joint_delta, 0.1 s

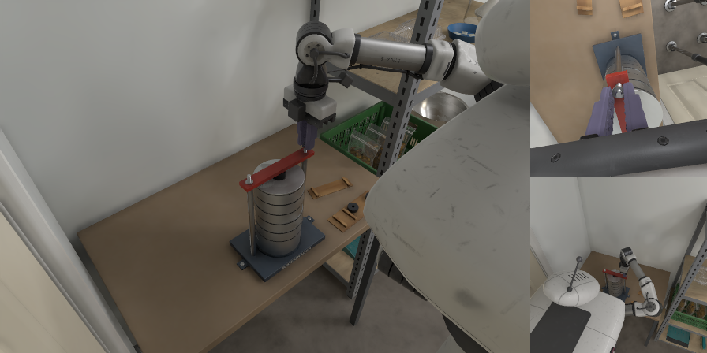R joints 81 111 -67 122 -59 96 -44, 586 -81 297, 0 1 -100, -100 -1 0, 14. Torso joints 679. Base. Camera 116 394 809, 58 -44 -68, -62 -79 -2

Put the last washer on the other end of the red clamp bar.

R504509497499505493495486 T495 B500500500
